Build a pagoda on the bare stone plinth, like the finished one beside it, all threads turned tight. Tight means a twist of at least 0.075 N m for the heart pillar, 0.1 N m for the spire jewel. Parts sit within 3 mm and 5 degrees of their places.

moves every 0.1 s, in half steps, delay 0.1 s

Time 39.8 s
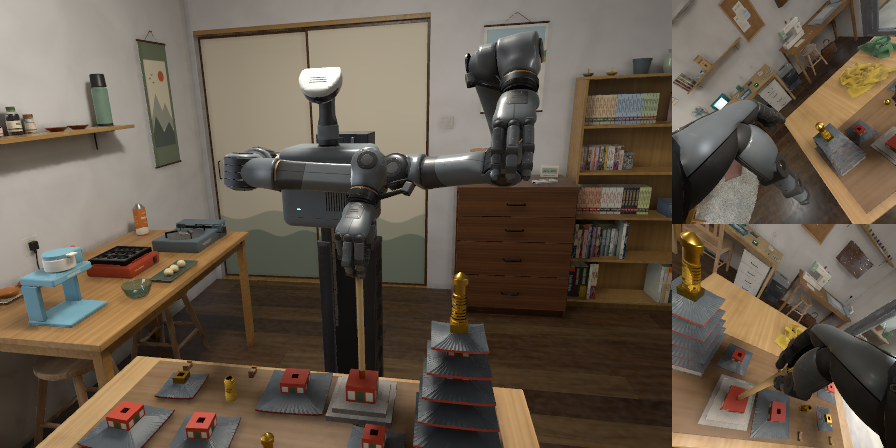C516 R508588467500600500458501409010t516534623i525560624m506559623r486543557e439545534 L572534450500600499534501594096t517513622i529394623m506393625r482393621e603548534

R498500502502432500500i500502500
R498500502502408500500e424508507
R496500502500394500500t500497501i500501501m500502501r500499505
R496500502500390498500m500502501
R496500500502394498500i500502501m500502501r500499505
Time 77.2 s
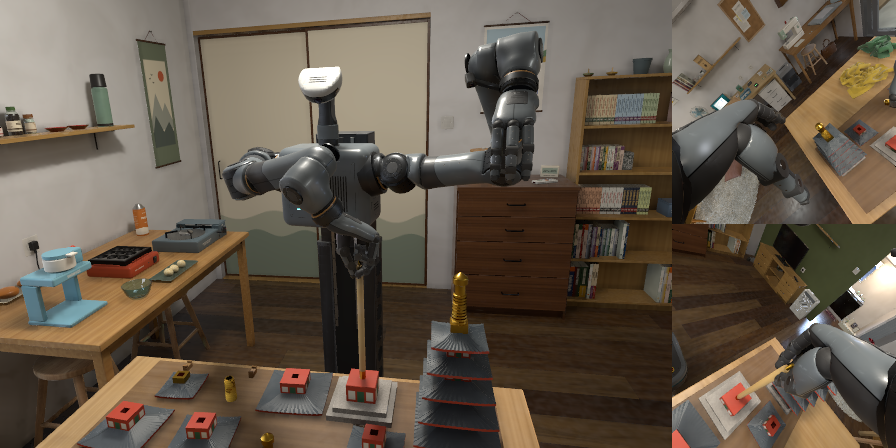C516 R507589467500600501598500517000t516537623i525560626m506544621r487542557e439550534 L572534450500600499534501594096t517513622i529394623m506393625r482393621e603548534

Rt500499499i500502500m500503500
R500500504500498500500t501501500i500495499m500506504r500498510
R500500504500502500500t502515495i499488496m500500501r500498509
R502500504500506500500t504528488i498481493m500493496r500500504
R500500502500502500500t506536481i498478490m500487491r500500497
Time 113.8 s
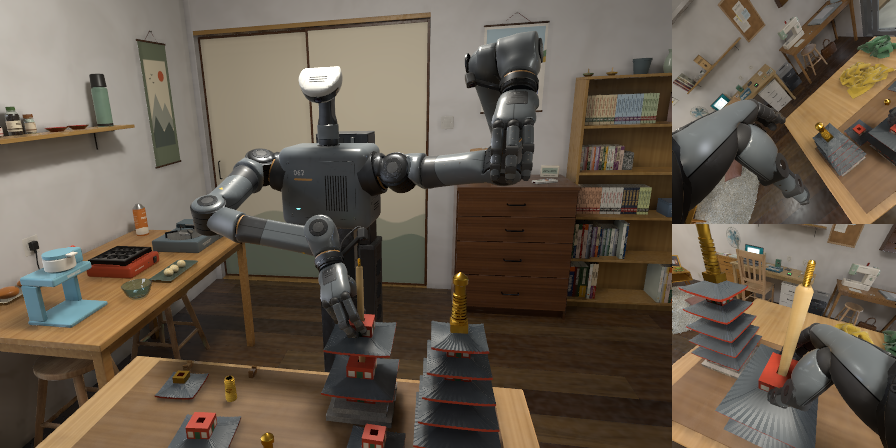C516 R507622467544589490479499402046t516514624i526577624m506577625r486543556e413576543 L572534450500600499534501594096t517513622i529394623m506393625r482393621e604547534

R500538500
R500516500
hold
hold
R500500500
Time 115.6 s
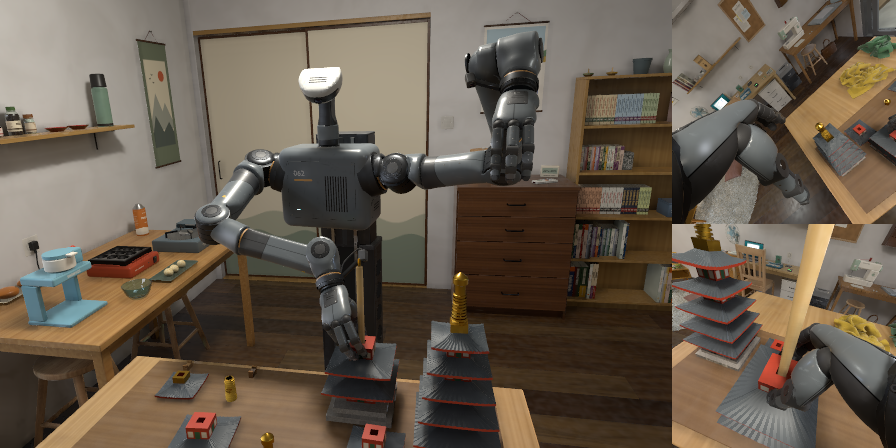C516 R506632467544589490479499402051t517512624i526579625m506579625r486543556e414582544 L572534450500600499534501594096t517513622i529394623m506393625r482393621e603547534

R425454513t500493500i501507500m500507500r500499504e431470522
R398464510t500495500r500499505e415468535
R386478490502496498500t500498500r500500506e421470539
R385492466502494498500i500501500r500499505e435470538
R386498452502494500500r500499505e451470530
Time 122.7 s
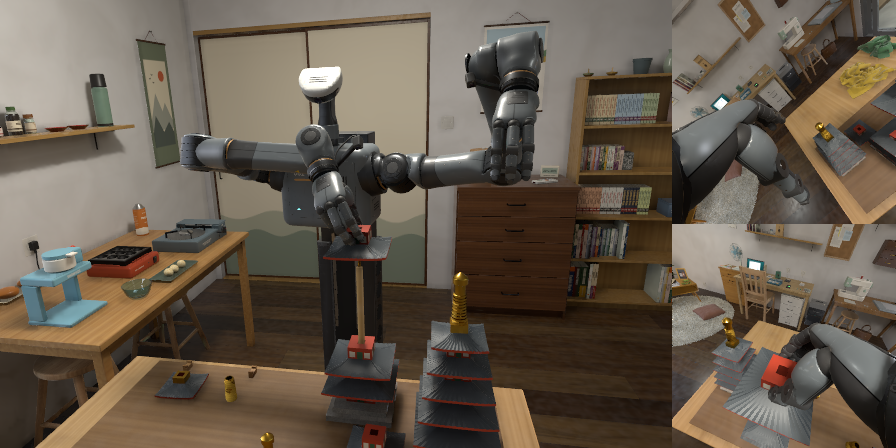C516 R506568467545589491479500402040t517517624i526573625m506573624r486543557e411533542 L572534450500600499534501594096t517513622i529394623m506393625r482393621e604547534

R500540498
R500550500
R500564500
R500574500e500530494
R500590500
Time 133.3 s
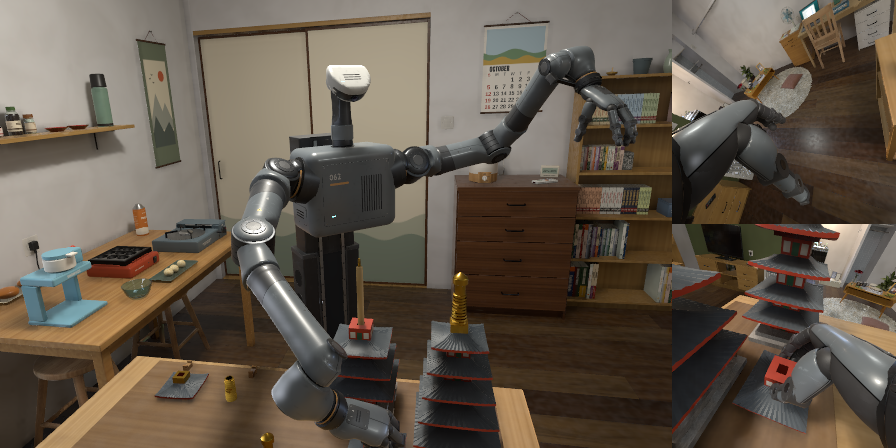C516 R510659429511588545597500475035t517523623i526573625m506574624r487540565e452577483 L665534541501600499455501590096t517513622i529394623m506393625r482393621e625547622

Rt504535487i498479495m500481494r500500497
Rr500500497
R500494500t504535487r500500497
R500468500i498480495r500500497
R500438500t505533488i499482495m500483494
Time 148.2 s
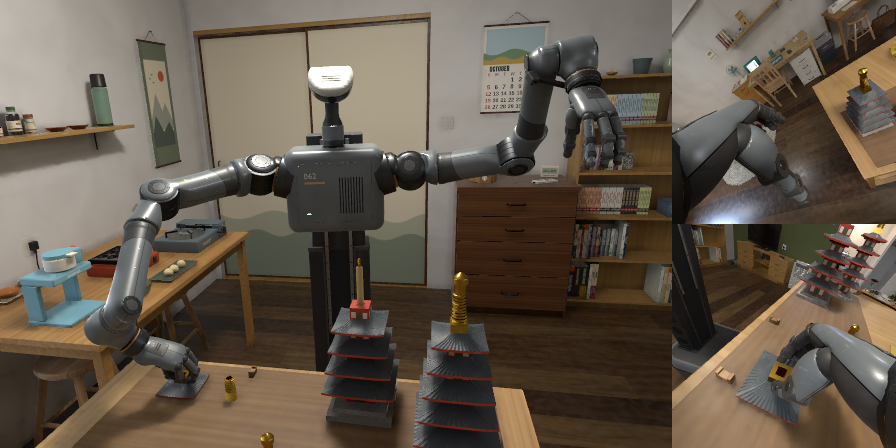C516 R399659487504594534599501488025t517527623i525568624m506568624r487540560e382562538 L619534474500600499502501600096t517513622i529394623m506393625r482393621e622547564

R518414499t502522493
R538402495t503523492i499487496m500489496r500501498
R556398490500502500500t503524492e491444520
R568402488t503525492i499486496m500488496e498446514
R574402489500502500500t503526491m500487495
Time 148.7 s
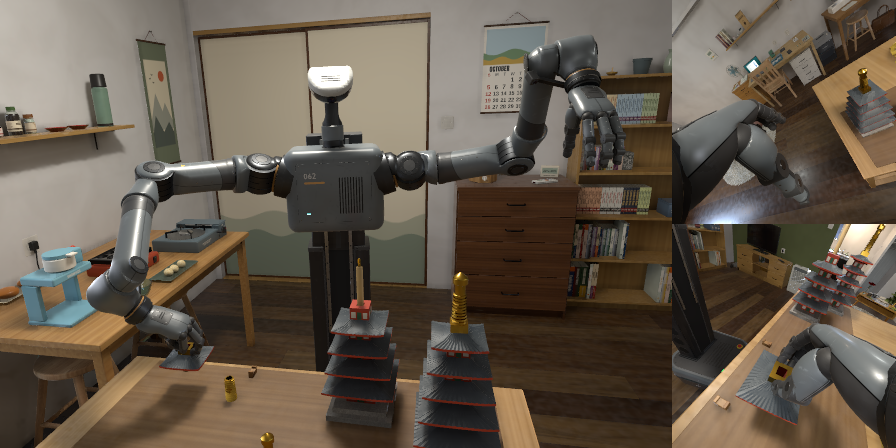C516 R406637486503594534599501488025t517527623i525568624m506568624r487542557e378549544 L619534475500600499502501600096t517513622i529394623m506393625r482393621e622547564

R574402491i499485496r500500501
R574402491502502500500t504528490
R574402491i499484495m500486494
R574402489500502498500t504529489
R574402489500502498500t504530488i499483494m500485494r500500499e512468492
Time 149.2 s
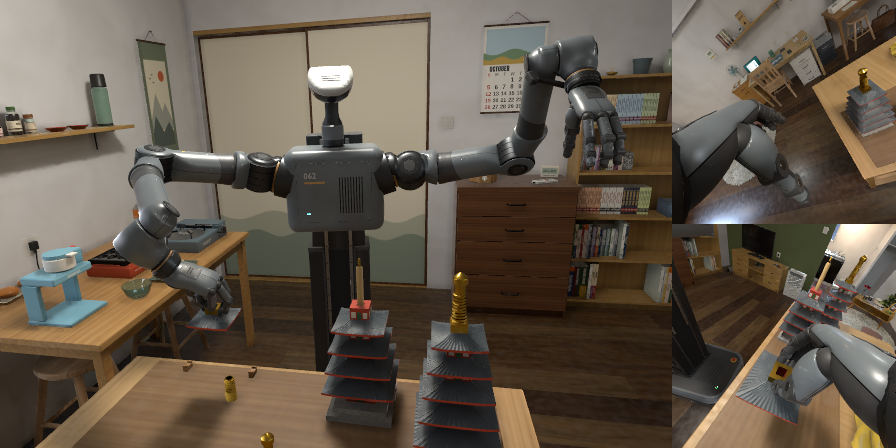C516 R427610482503594534599502486024t517527623i525568625m506568624r487542558e378539546 L619534474500600499502501600096t517513622i529394623m506393625r482393621e622547564

R576402489500502500500e519466485
R574402489500502500500t504532487i499482494e521470481
R574402489e523472479
R576404489500502498500t505534486i498481494m500483493
R582410489502504500500
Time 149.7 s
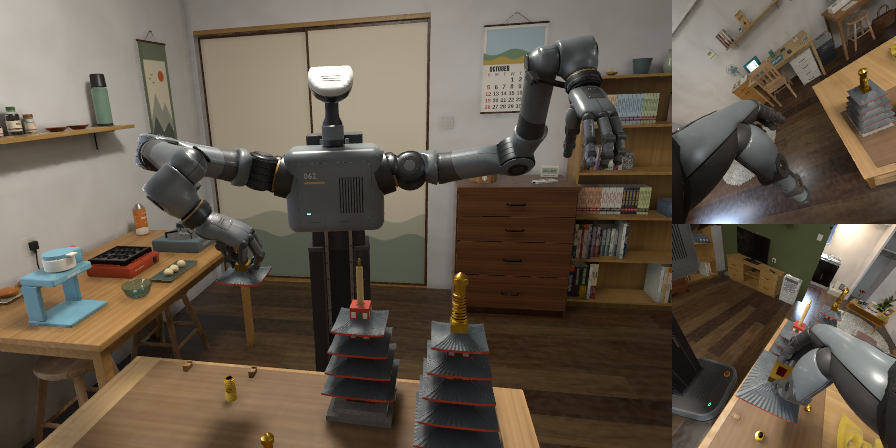C516 R447584479504594534599501484024t516528623i525568624m506568624r487542557e383531542 L619534474500600499502501600096t517513622i529394623m506393625r482393621e622547564

R591418487
R601434485500502500500e550474456
R611450482e558476454
R617470482500504498500e564482450
R619484482e570488450
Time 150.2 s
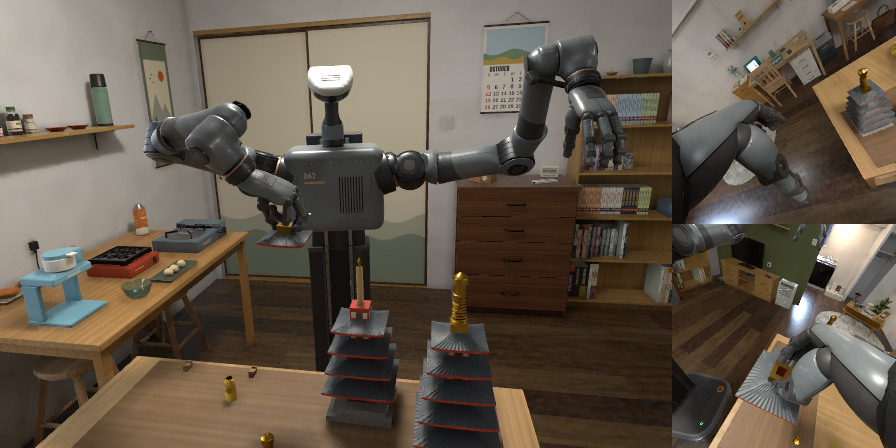C516 R473564474505594534598502482024t517528623i525568624m506568624r487542557e395524530 L619534474500600499502501600096t517513622i529394623m506393625r482393621e622547564

R619494482498502500500e576492453
R617502482498502500500e580496457
R595514485e565502466
R564526490e543508477
R530536493
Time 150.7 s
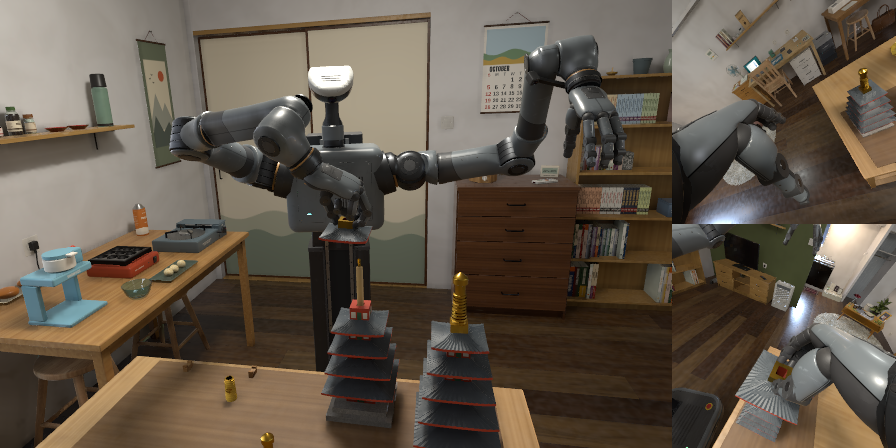C516 R503562469505594534598502481024t517528623i525568624m506568624r487542557e415523518 L619534474500600499502501600096t517513622i529394623m506393625r482393621e622547565

R506540498t505531488i499482494m500485494r500501499
R496526500t504528490i499484495m500487495
R496508500t504523492i499486496m500489496
hold
hold
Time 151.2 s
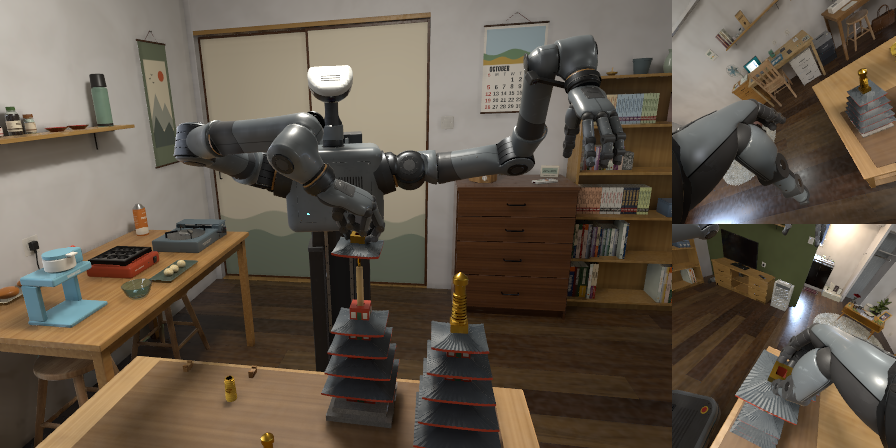C516 R507570468506594534598501480024t517527623i525568624m506568624r486543556e418525516 L619534474500600499502501600096t517513622i529394623m506393625r482393621e622547564

hold
hold
hold
hold
R498508494496500494500
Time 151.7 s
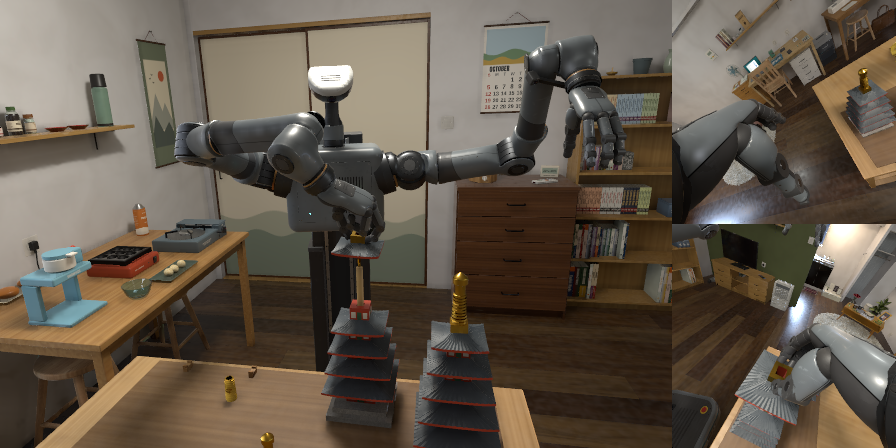C516 R507570468506594534598501480024t517527623i525568625m506568624r486543556e417525516 L619534474500600499502501600096t517513622i529394623m506393625r482393621e622547564

R496518486490500490500
R494534488
R496550496498500496500e494518496
R500566500e496522494
R502578500e498526492
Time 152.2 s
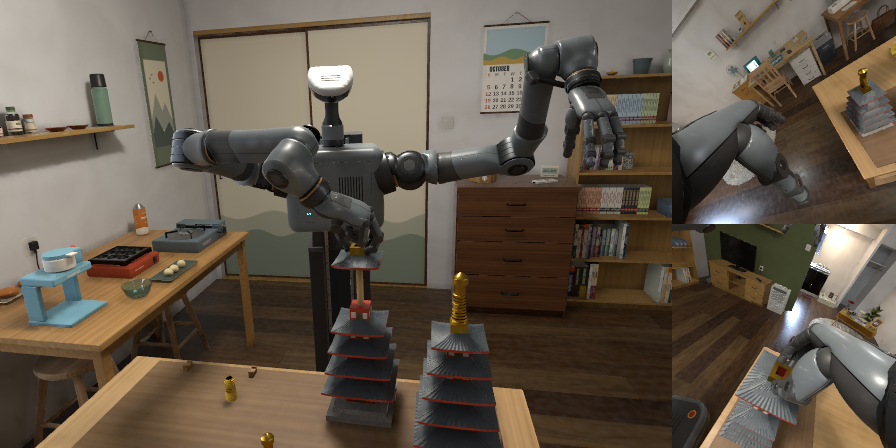C516 R507575466510595530598496480024t517527623i525568625m506568624r486543556e415529516 L619534474500600499502501600096t517513622i529394623m506393625r482393621e622547564

R502584500
R500584500
R498562500
R498538500
R500516500t502524492
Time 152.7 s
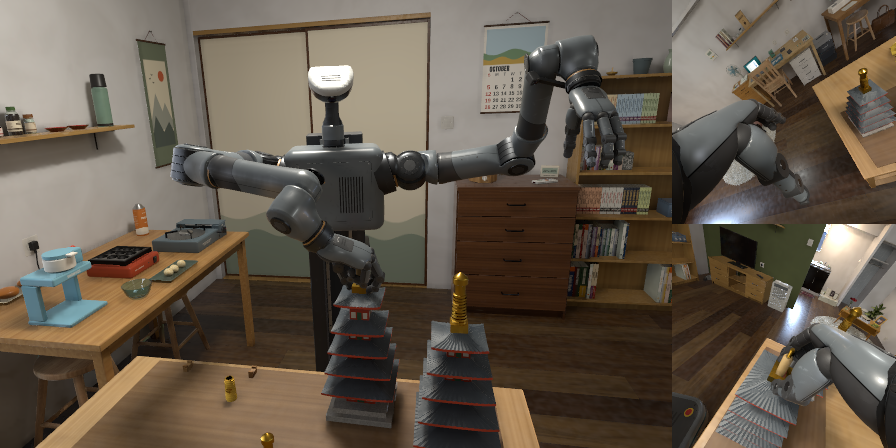C516 R507596466511595530598495480024t518527623i525568625m506568624r486543556e415538513 L619534474500600499502501600096t517513622i529394623m506393625r482393621e622547565

R500506500
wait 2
Rt502527490i499484495m500487495
Rt503531488i499482494m500485494
Rt504534486i498480493m500484493
hold
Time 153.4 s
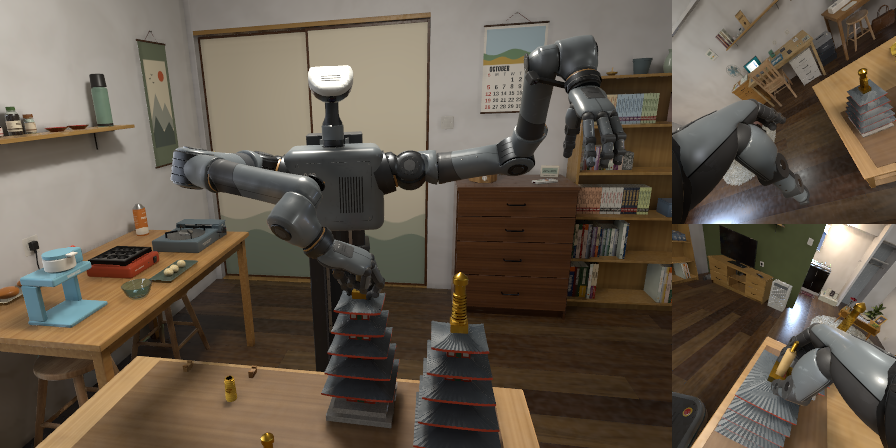C516 R507599466511595530598495480024t517527623i525568625m506568624r486543556e415539513 L619534474500600499502501600096t517513622i529394623m506393625r482393621e622547565

Rt503526491i499485496m500488496
Rt501509498i500495499m500496499
R500500500t500499500i500501500m500501500
Rt500499500i500501500m500501500
R498496498t500498500i500501500m500502500
R493476482t500498500i500502500m500502500
R483454463t500498500i500502500m500502500e512486498
R460462447498502500500t500495500i500503500m500503500r500498504
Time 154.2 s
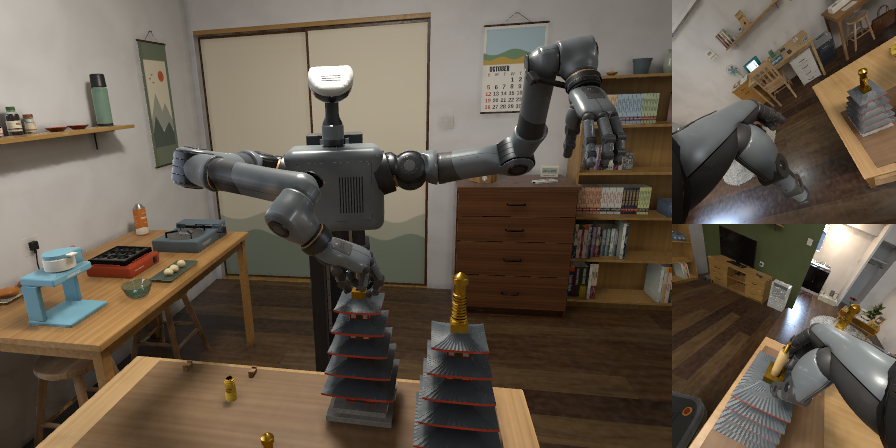C516 R506596463511595530598495480031t517524623i526571625m506571624r486543556e415538513 L619534474500600499502501600096t517513622i529394623m506393625r482393621e622547564

R436486442496506502500r500497506
R415526473492508504500r500498507
R402556513490510506500r500499506e421500539
R397570534488510506500r500500504e412496551
R397568538488510506500e418496557
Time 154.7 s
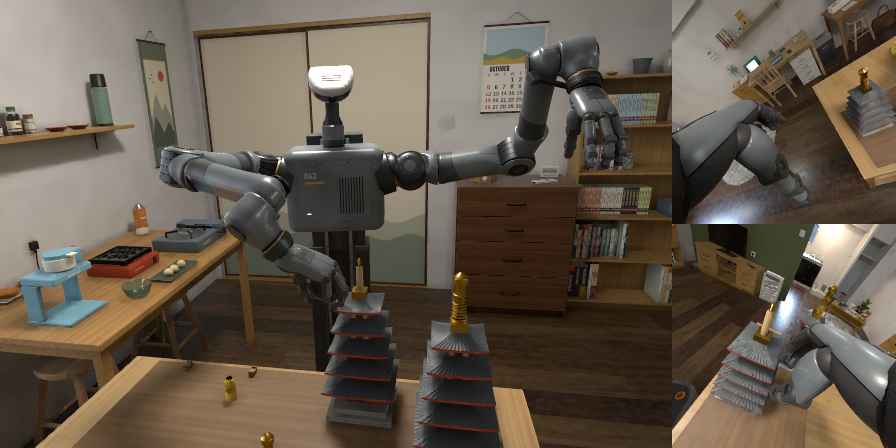C516 R485601457510597523597497474038t517520623i526574625m506574624r487540565e406538517 L619534474500600499502501600096t517513622i529394623m506393625r482393621e622547565

R399572538490510508500r500500501
R401572535490512508500r500500501
R401574533488512508500
R399572534488510508500e448504560
R399572536488510506500e456504558
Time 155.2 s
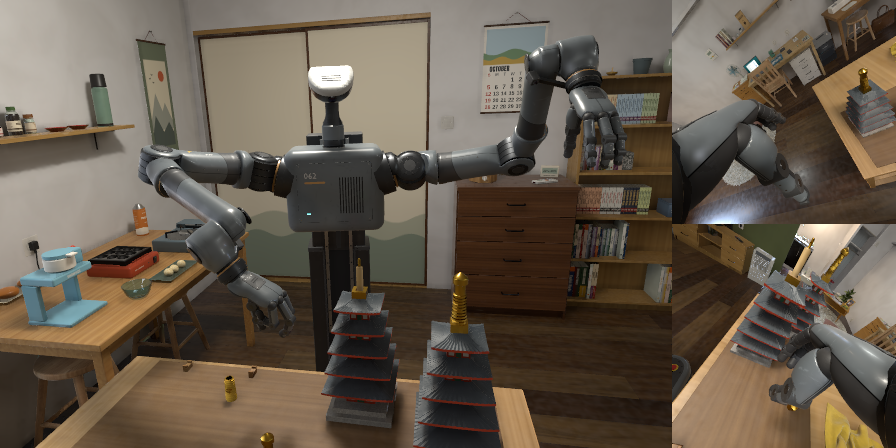C516 R460618466506599512594499465038t517520623i526574625m506574624r487540567e387539533 L619534474500600499502501600096t517513622i529394623m506393625r482393621e622547564

R401572535490510506500e462508555
R403574535490510508500e466512553
R411574529490510506500e474512543
R443572520494506504500
R476562507
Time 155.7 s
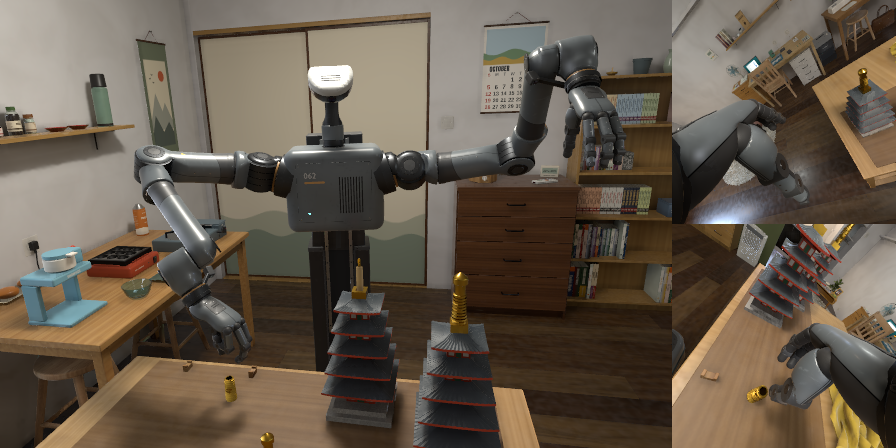C516 R434638476501600502590500457038t517520623i526574625m506574624r487540567e377541548 L619534474500600499502501600096t517513622i529394623m506393625r482393621e622547564

R494538500498500502500
R500512500
R502500502
hold
hold
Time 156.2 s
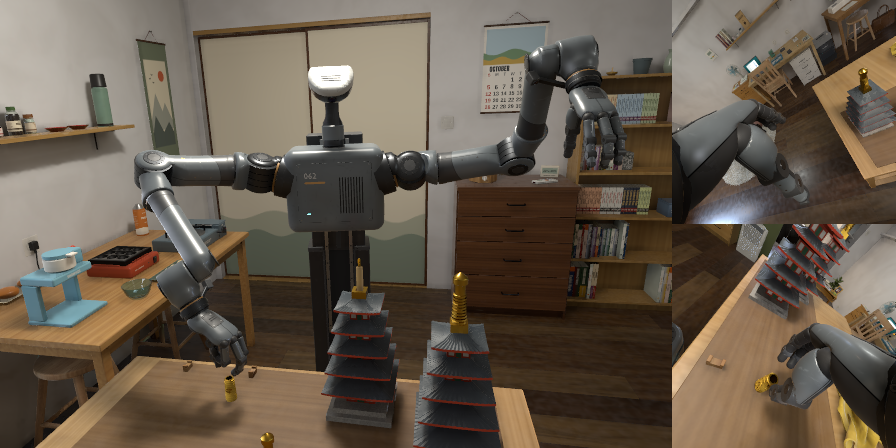C516 R431647477499600500590501456038t517520623i526574625m506574624r487540567e377545547 L619534474500600499502501600096t517513622i529394623m506393625r482393621e622547565

hold
hold
hold
hold
R500522494504500500500t500502501i500499500m500498500
R498546488506500500500t500505500i500497500
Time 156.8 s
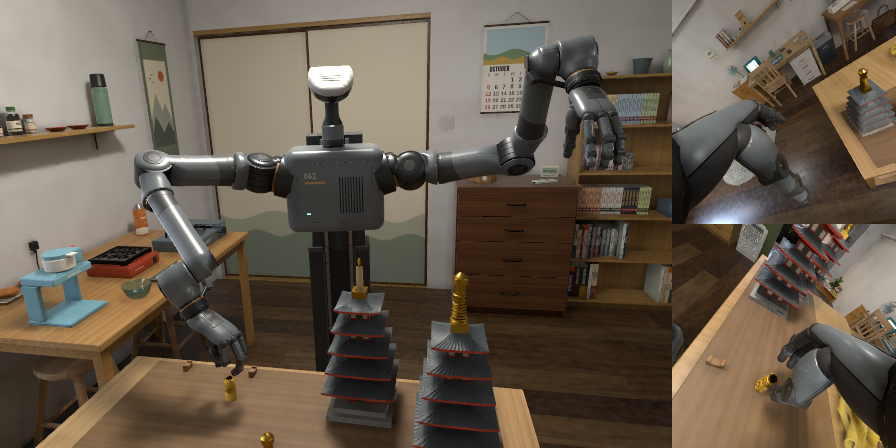C516 R431647477499600500590501456038t517520623i526574625m506574624r487540567e377545547 L619534474500600499502501600096t517513622i529394623m506393625r482393621e622547565

R498556490t500501500
R498548494t500505500i499493500m500494500
R500528500t500510500i499489500m500488500
Rt500511500i499494500
Rt500499500i499495500m500495500
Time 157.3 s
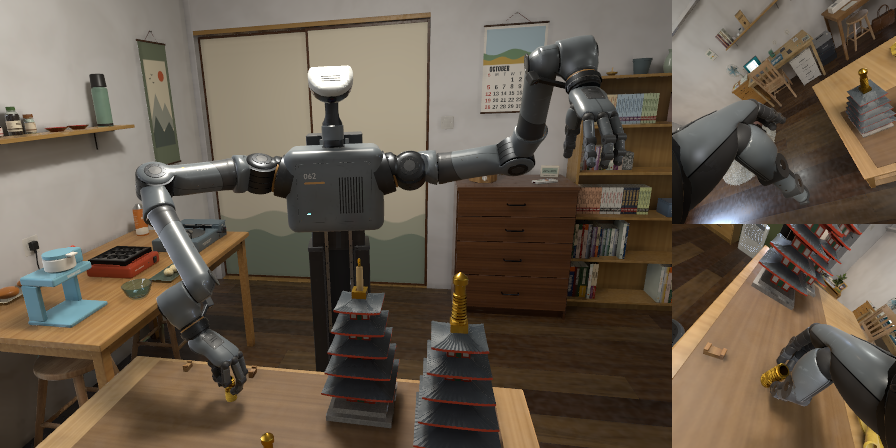C516 R430658475499600503590502456028t517524624i525568625m506569625r487540567e379552542 L619534474500600499502501600096t517513622i529394623m506393625r482393621e622547565

Rt501508498i499493498m500497499r500500499
Rt503522492i499485495m500492495r500500497
Rt505535485i499482492m500487492
Rt505531487i498481493m500490495r500500497
R500494500t506531487i498479492m500489495r500500497
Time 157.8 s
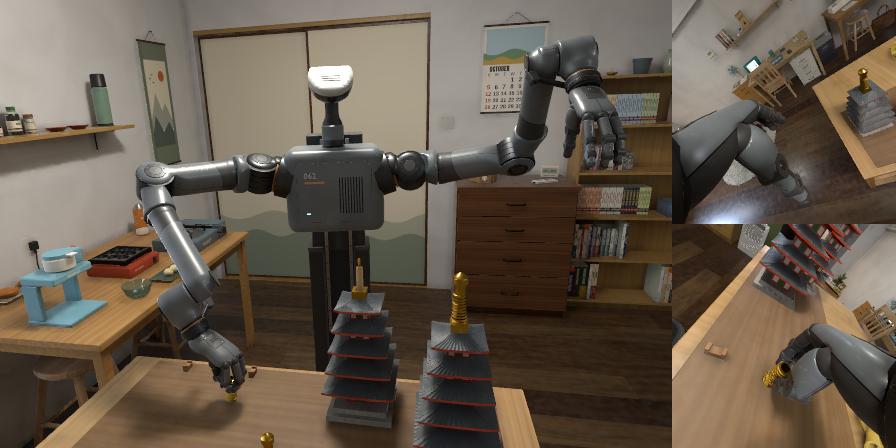C516 R431658475499600503590502456012t516532623i525563625m506557622r487540564e379552542 L619534474500600499502501600096t517513622i529394623m506393625r482393621e622547565

R500466500t505524491i498481494m500492497r500500497e498476506
R502432498t505519494i499483495m500494498r500500497
R516408499500504500500t505518494i499485495r500500497
R534396499500508500500t504515495i499487495m500496498
R550390498500512500500i499487496m500497499r500501498
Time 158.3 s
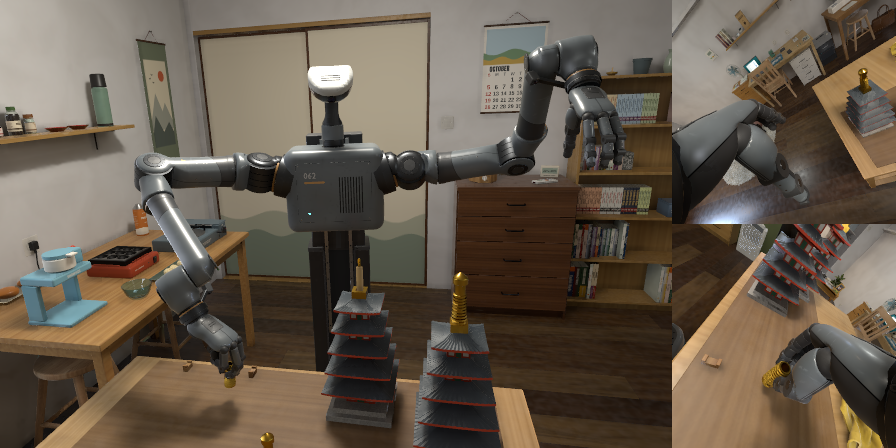C516 R432646475499600502589502455013t516532623i525564626m506557623r487540560e378545545 L619534474500600499502501600096t517513622i529394623m506393625r482393621e622547565

R558386494500514500500i499486496e503450516
R562386494500516500500t504517495i499485495m500496498r500501499e508454510
R564388494500516500500e508460508
R564388496500516500500t504516495r500501499
R562388496500516500500
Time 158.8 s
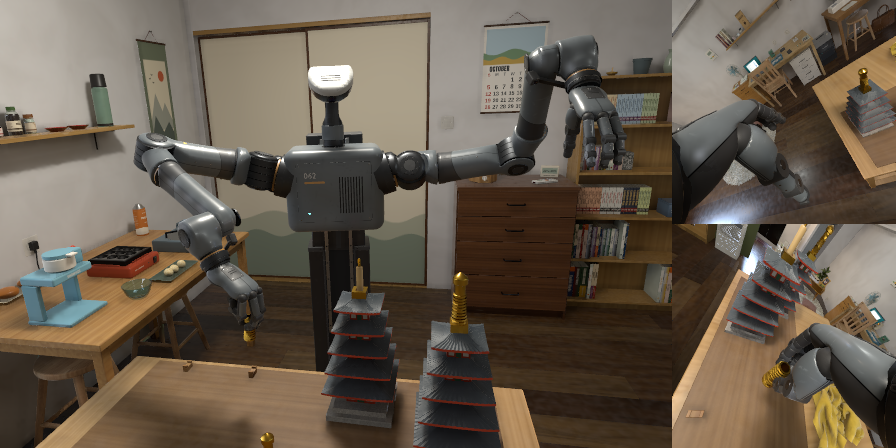C516 R447616473499600502583502444013t516531623i525563625m506557623r487542557e378532550 L619534474500600499502501600096t517513622i529394623m506393625r482393621e622547565

R562388494500516500500
R564388494500516500500t504518494m500497499
R564388494500516500500e527460483
R566390494500514500500e533456479
R574396495500516500500e541456471
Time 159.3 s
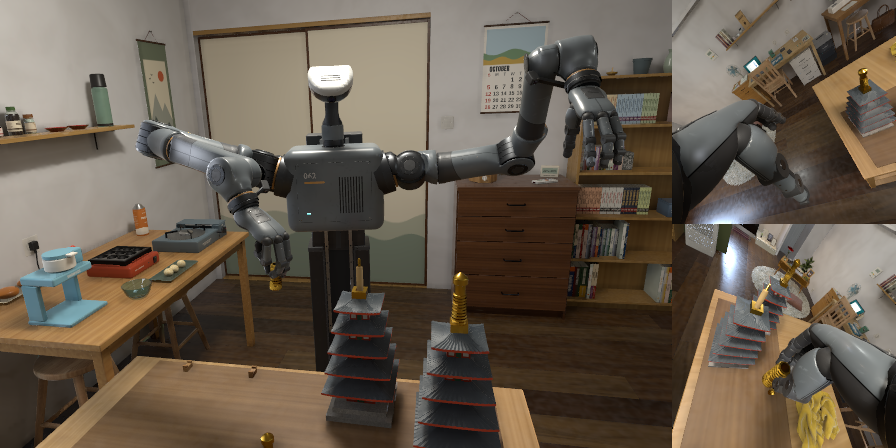C516 R464585471499600502573502432013t517531623i525563625m506557623r486542557e383523548 L619534474500600499502501600096t517513622i529394623m506393625r482393621e622547565

R586410493500516500500e551458462
R602434490498518500500e566458450
R616460490498518500500e580462445
R622482490500516498500e590468443
R614498490500514498500e590478449
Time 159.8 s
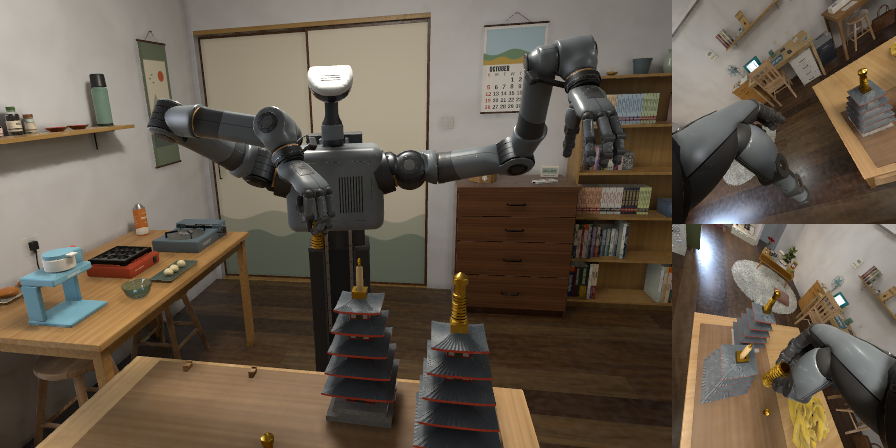C516 R489564468499600501561502421013t517531623i525563625m506557623r486542557e399512536 L619534474500600499502501600096t517513622i529394623m506393625r482393621e622547565

R578514493498510500500
R536528497
R508520500
hold
R496500500
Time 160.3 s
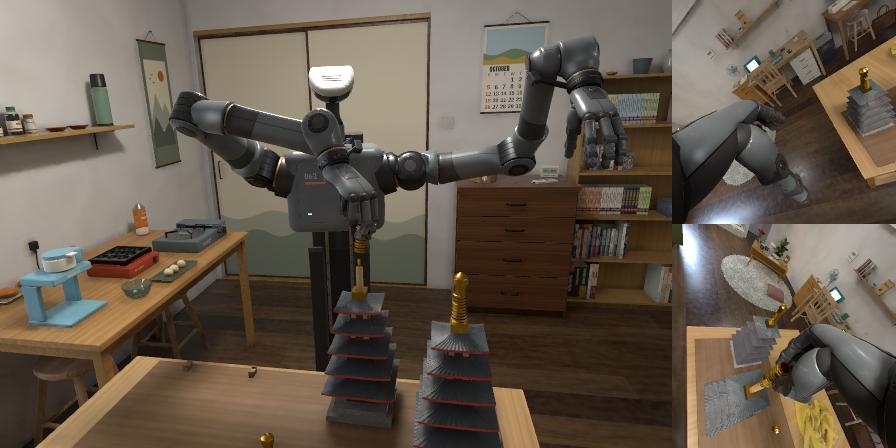C516 R508567467499600501556502417013t517531623i525563625m506557623r486542557e414509527 L620535474500600499502501600096t517513622i529394623m506393625r482393621e622547565

hold
hold
hold
hold
hold
